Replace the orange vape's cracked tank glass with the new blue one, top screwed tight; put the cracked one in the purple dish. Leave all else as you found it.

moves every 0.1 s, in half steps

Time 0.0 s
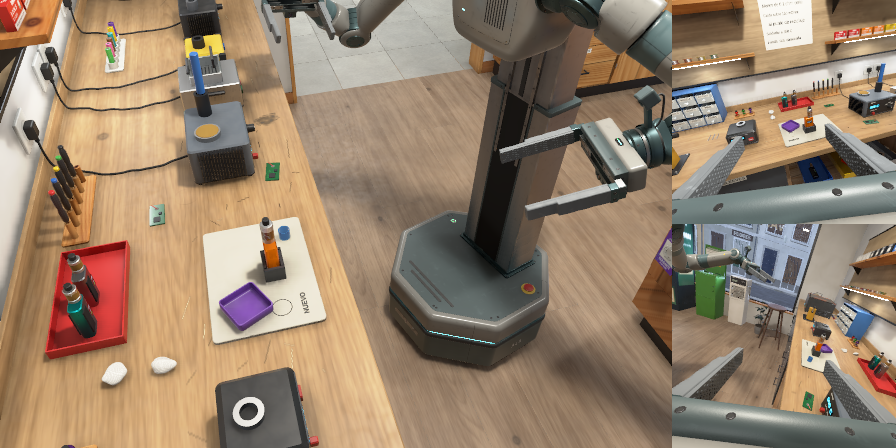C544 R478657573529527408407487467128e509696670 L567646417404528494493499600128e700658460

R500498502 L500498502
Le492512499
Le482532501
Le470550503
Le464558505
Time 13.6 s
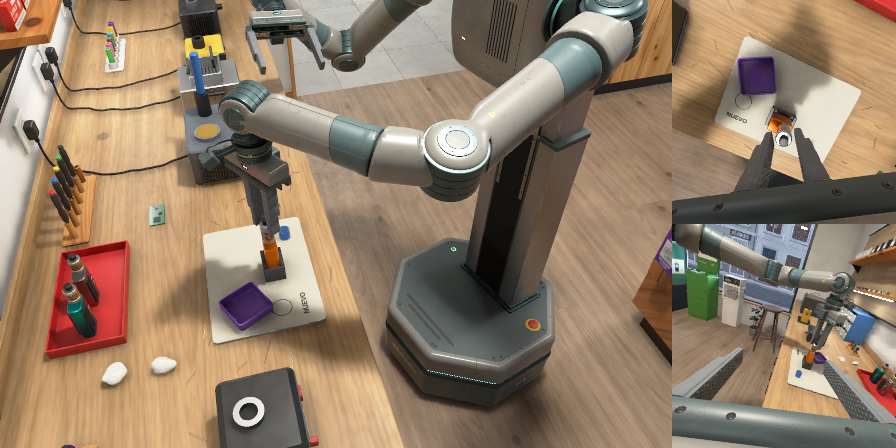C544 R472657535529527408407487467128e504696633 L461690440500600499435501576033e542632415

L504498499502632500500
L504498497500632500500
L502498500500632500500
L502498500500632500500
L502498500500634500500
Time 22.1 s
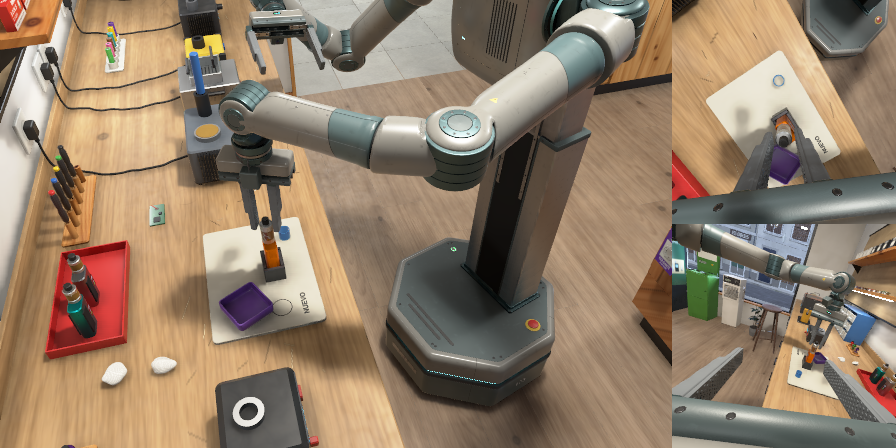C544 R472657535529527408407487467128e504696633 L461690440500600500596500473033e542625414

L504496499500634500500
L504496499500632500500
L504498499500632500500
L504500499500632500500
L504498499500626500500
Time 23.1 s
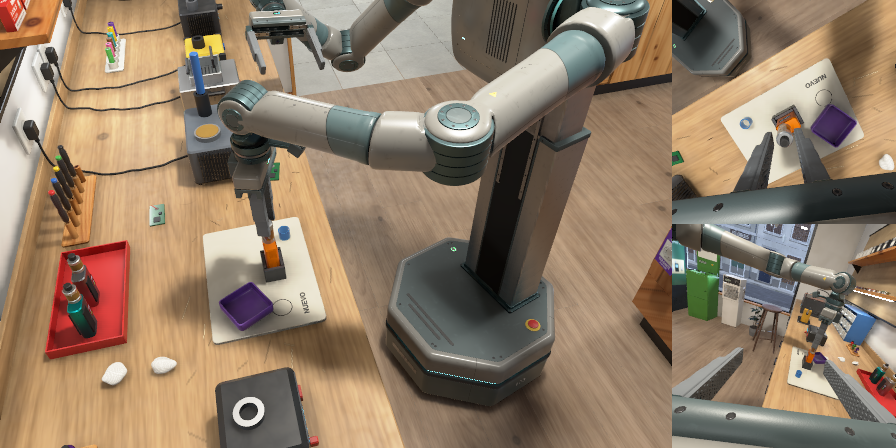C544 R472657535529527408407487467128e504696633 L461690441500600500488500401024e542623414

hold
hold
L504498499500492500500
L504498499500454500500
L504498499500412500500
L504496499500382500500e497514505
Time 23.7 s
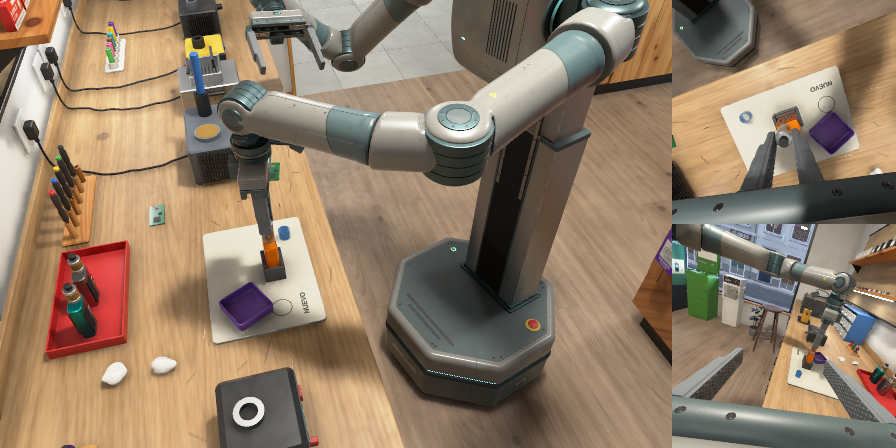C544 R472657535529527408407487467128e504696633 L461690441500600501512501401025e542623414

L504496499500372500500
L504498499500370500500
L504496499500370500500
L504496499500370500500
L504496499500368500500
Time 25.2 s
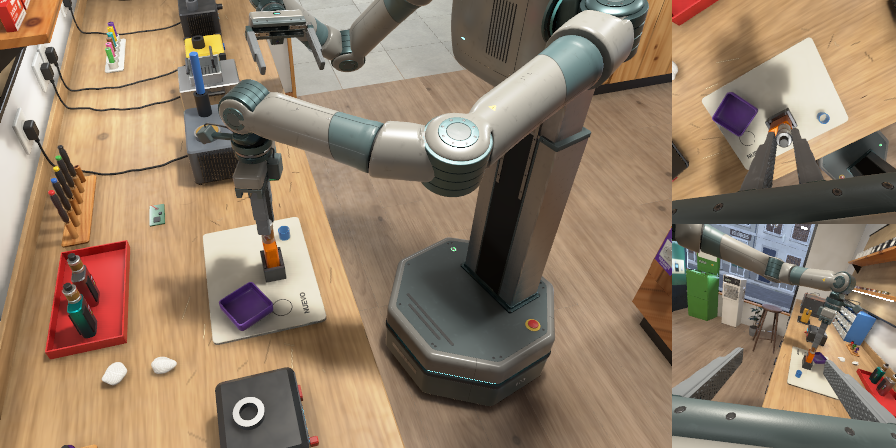C544 R472657535529527408407487467128e504696633 L461690440500600499501501600025e542629414

L504498501500368500500
L504498499500368500500
L504496499500370500500
L504496499500370500500
L504496499500368500500
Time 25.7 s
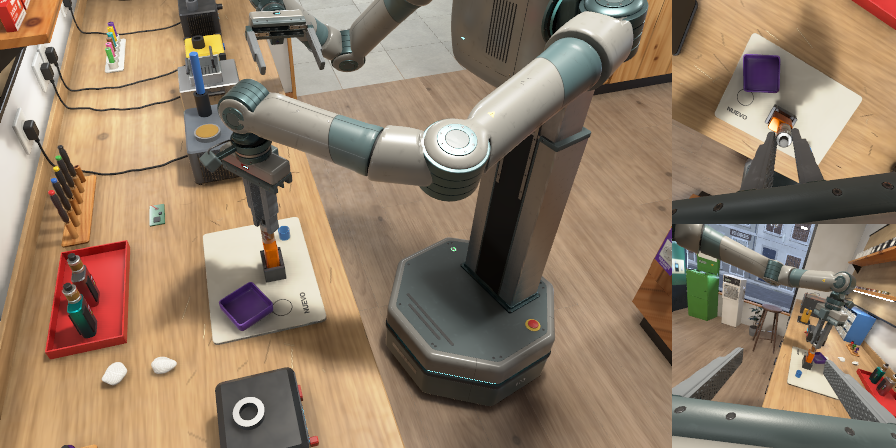C544 R472657535529527408407487467128e504696633 L461690440500600500416501554025e542632416

L504496499500368500500
L504498499500368500500
L504498499500370500500
L504498499500370500500e494524513
L504496499500374500500
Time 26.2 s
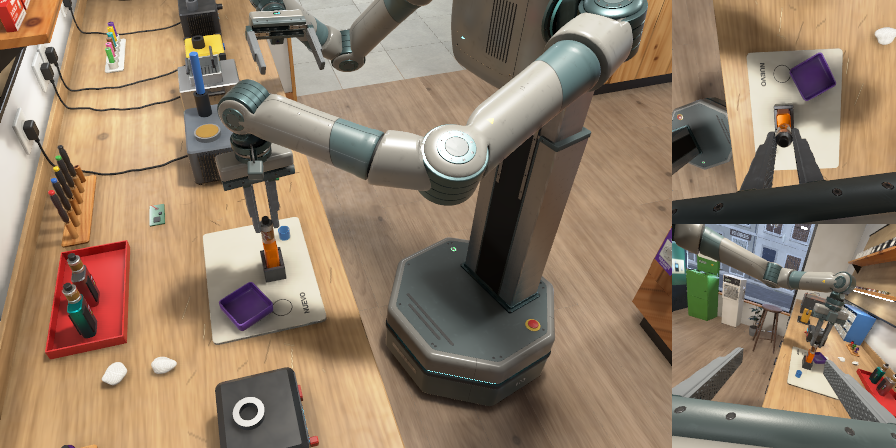C544 R472657535529527408407487467128e504696633 L461690440500600500406500467025e542636417

L504496499500406500500
L504496499500442500510
L504498499500474500508
hold
hold
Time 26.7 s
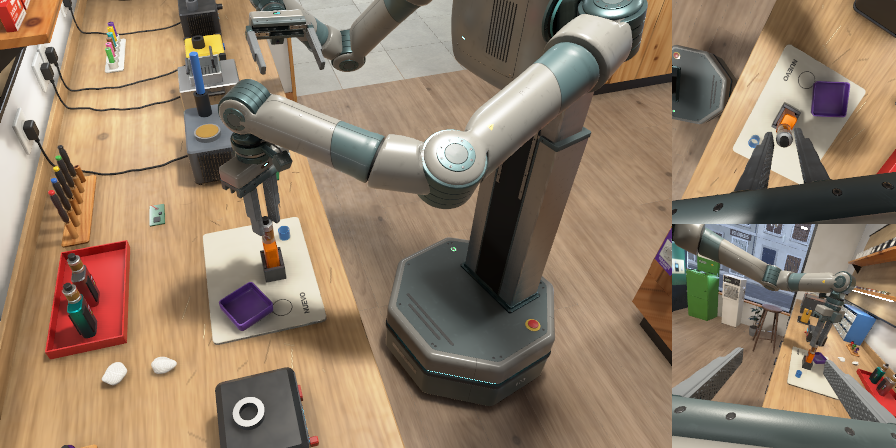C544 R472657535529527408407487467128e504696633 L461689440500600500438500422033e542638417

L502498500
hold
hold
hold
L504498499500546500500
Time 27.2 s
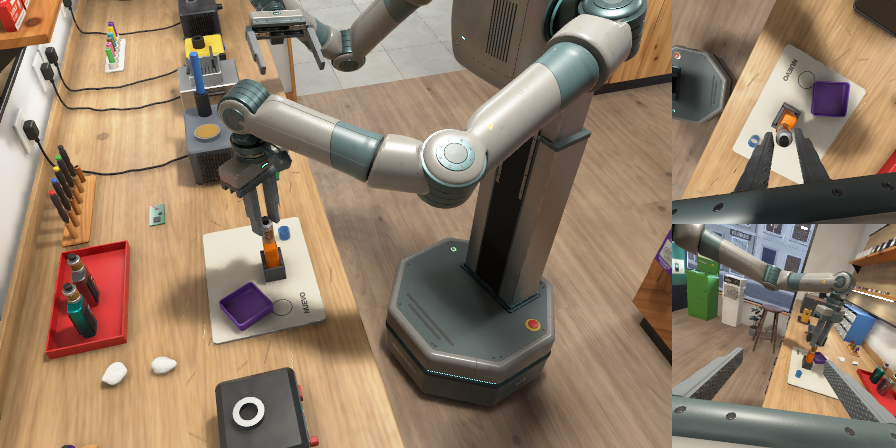C544 R472657535529527408407487467128e504696633 L461689440500600500437500423033e542638418

L504498499500592500500
L504498499500624500500
L504498499500630500500
L502498500500632502500
L502498500500632502500
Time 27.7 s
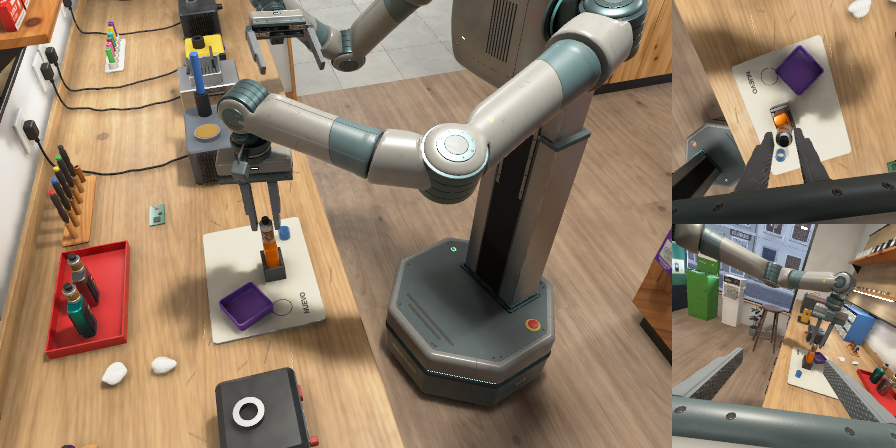C544 R472657535529527408407487467128e504696633 L461690440500600500400500505033e542634416

L504498499500632502500
L504496499500632500500
L504496499500632500500
L504498499500632500500
L502498500500634500500
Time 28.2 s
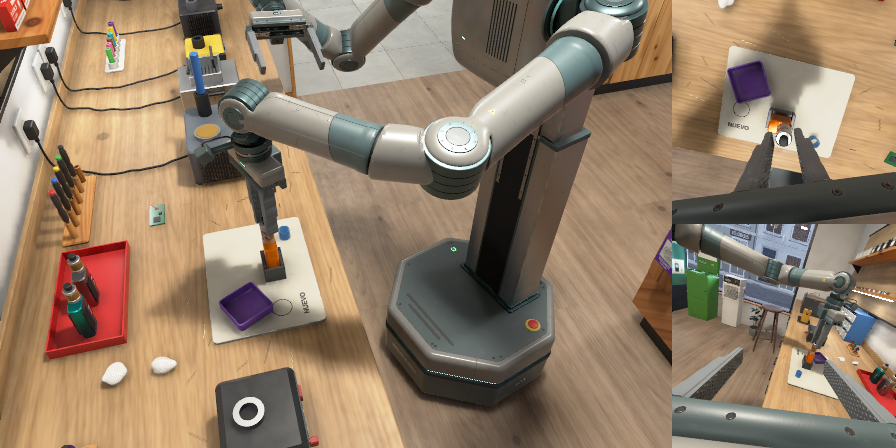C544 R472657535529527408407487467128e504696633 L461690440500600499451501587033e542631415

L502498500500634500500
L502498500500632500500
L504498499502632500500
L504498499502632500500
L504498499502632500500
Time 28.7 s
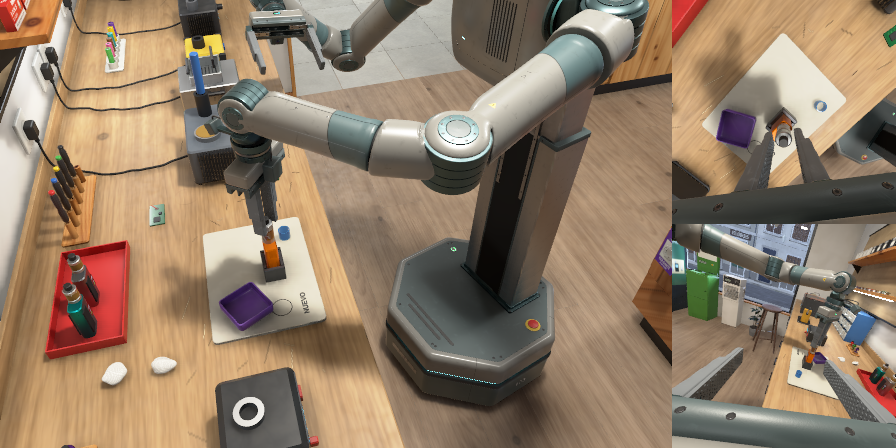C544 R472657535529527408407487467128e504696633 L461689440500600500549500587033e542628414

L504498499500632502500
L502496500500634502500
L502498500500634500500
L504498499500634500500
L504498501500632500500
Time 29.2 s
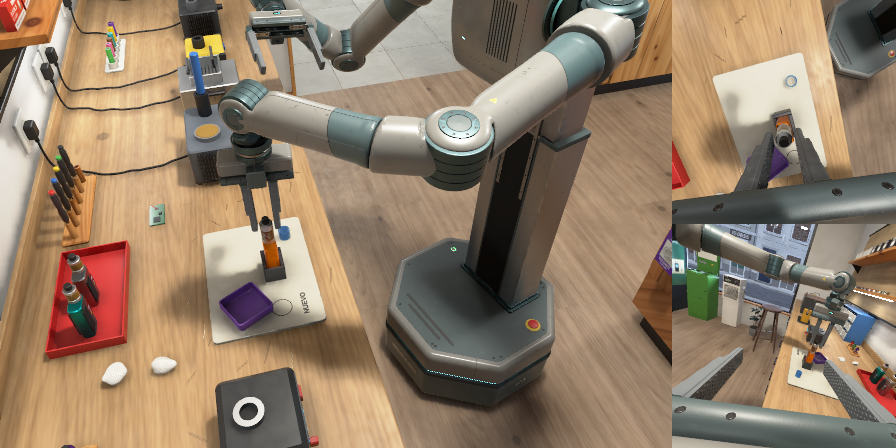C544 R472657535529527408407487467128e504696633 L461689440500600500600500503033e542625414

L504498499500632500500
L504498499500632500500
L502498500500632500500
L502498500500632500500
L504498499500634500500
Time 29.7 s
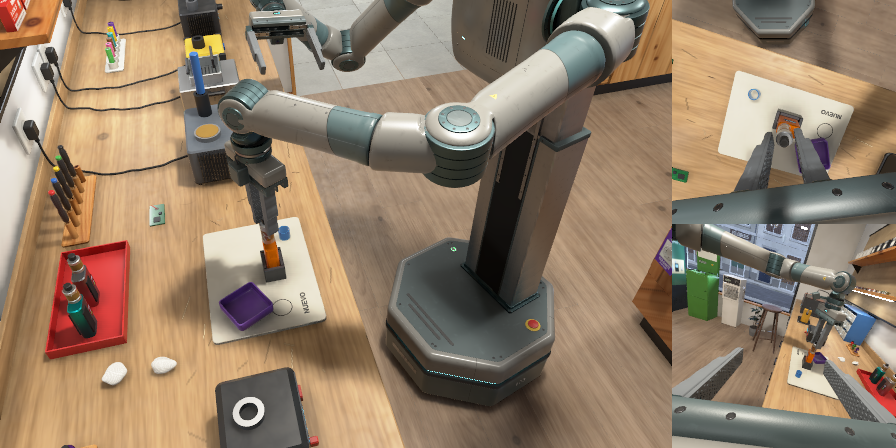C544 R472657535529527408407487467128e504696633 L461689440500600500555500416033e542624414

L504498499500634500500
L504498499500626500500
L504498499500586500500
L504498499500544500500
hold
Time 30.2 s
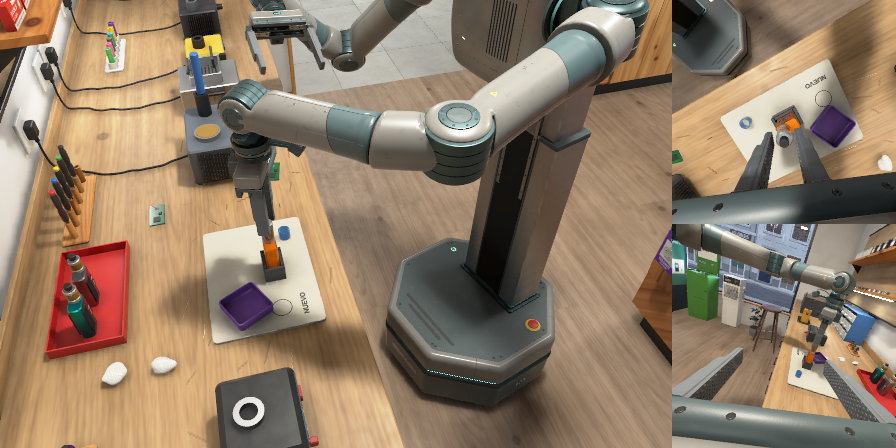C544 R472657535529527408407487467128e504696633 L461689440500600500488500401033e542622414

L502498500500502500467
hold
hold
hold
L504498499500492502500
L504498499500456502500
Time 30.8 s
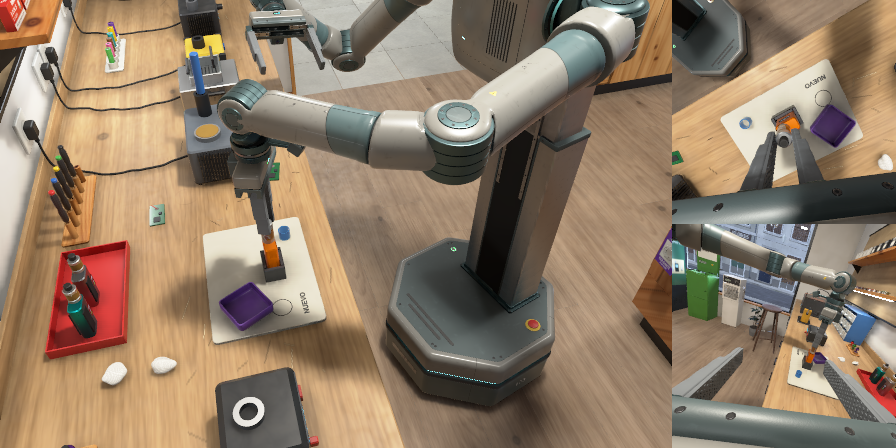C544 R472657535529527408407487467128e504696633 L461689440500600500489500401024e542622414

L504498499500416500500
L502498500500388500500
L502498500500378500500e495516507
L502498500500374500500
L504498499500374500500
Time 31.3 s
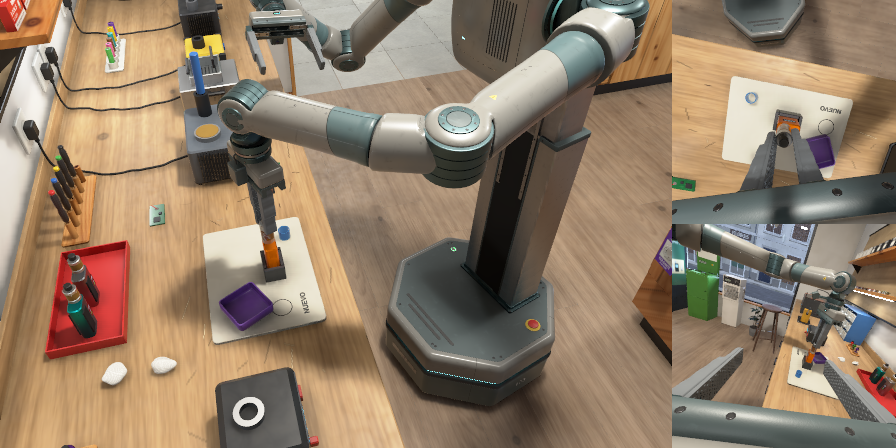C544 R472657535529527408407487467128e504696633 L461689440500600500563500422024e542624414

L504498499500374500500
L504498499500374500500
L504496499500374500500
L504496499500374500500
L504496499500374500500
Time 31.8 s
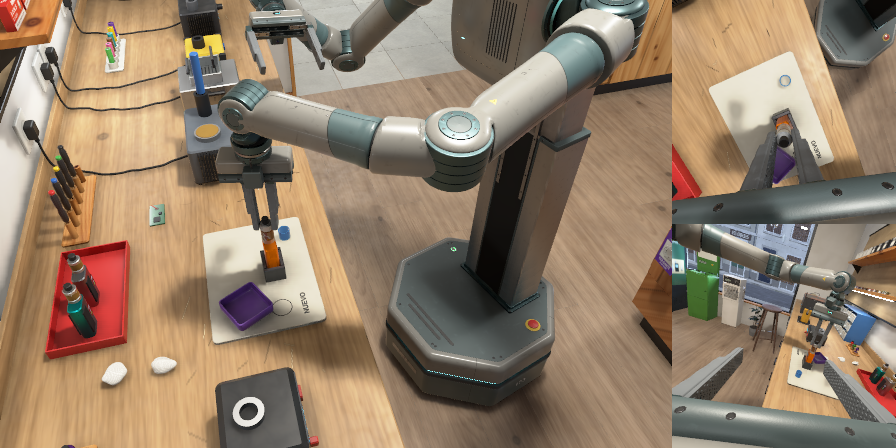C544 R472657535529527408407487467128e504696633 L461689440500600500600500508024e542626414

L504498499500372500500
L504498499500372500500
L504498501500374500500
L504498499500374500500
L504498499500374500500
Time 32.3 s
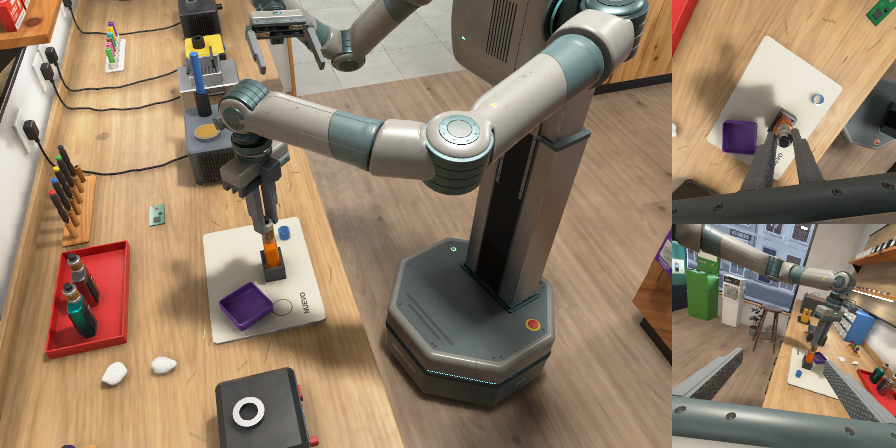C544 R472657535529527408407487467128e504696633 L461689440500600500549500587024e542628414

L504496499500374500500
L504496499500374500500
L504496499500374500500
L504498501500374500500
L504498501500374500500
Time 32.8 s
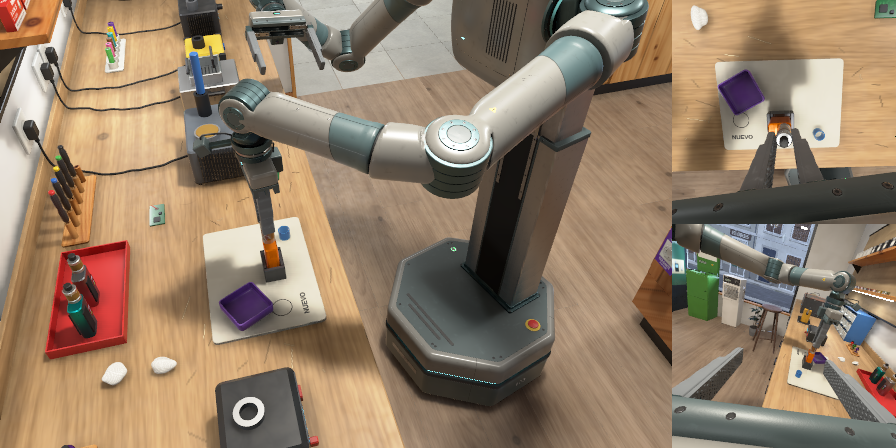C544 R472657535529527408407487467128e504696633 L461689440500600500456500590024e542630415

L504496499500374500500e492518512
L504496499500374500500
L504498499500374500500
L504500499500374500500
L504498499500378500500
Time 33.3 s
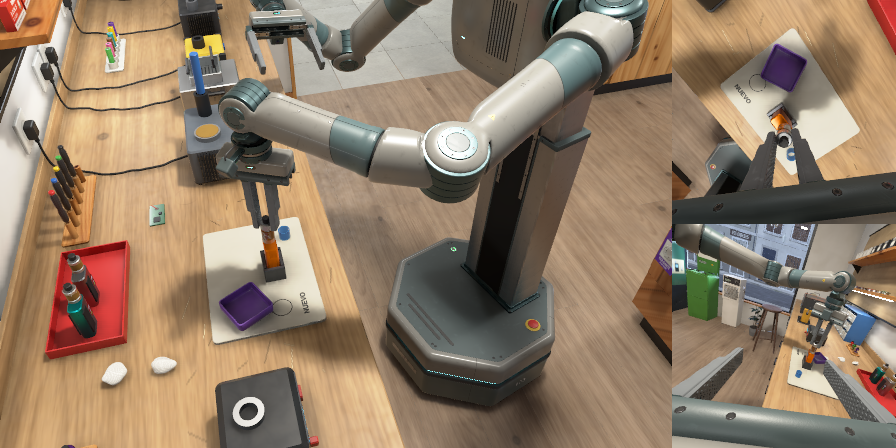C544 R472657535529527408407487467128e504696633 L461689440500600500401500515024e542633416

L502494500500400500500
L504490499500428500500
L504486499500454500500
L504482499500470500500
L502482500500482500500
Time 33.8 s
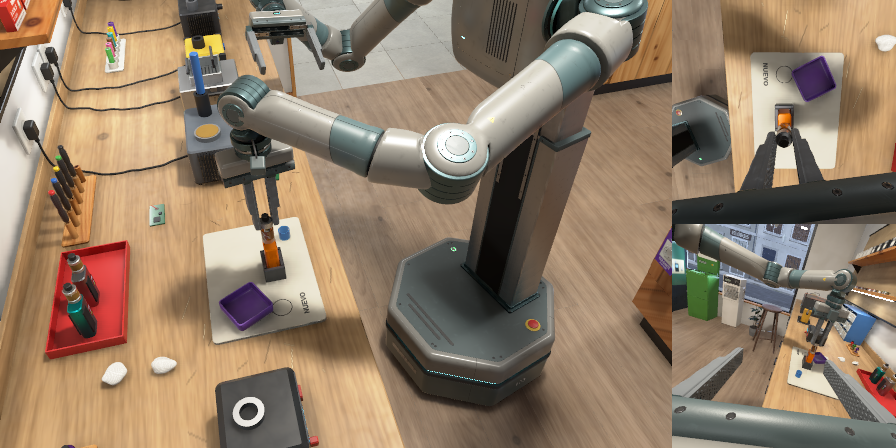C544 R472657535529527408407487467128e504696633 L461687440500600500408500460024e542634416

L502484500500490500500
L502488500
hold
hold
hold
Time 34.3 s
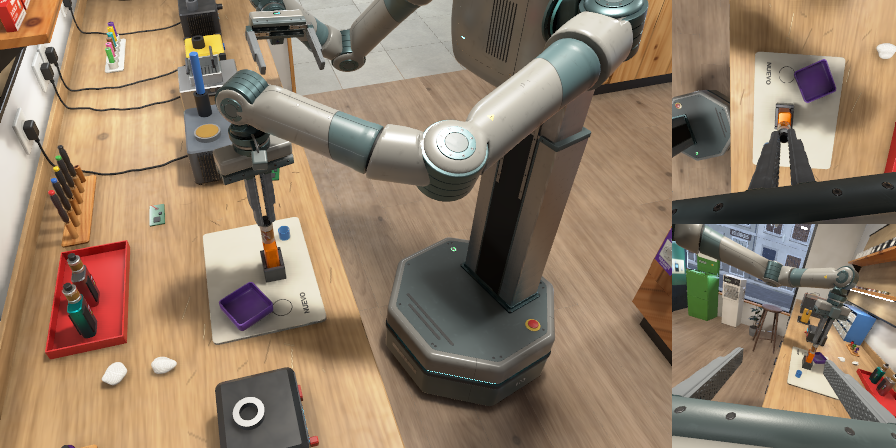C544 R472657535529527408407487467128e504696633 L461685440500600500410500456013e541633417

hold
L504498499500500500524
hold
hold
hold
L504502499
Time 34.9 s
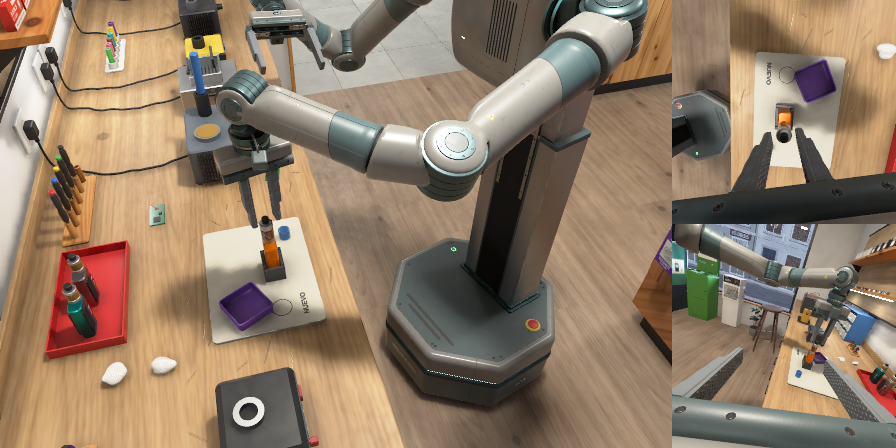C544 R472657535529527408407487467128e504696633 L461685440501600500410500456037e541633417

L504508499
L504516499
L504518499
L504516499
hold
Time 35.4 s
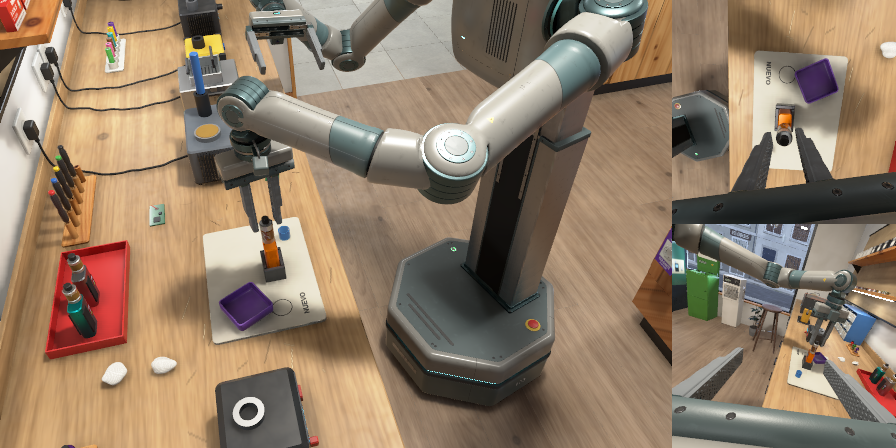C544 R472657535529527408407487467128e504696633 L461689440501600500410500456037e542635417

hold
hold
L502498502500500502463
hold
hold
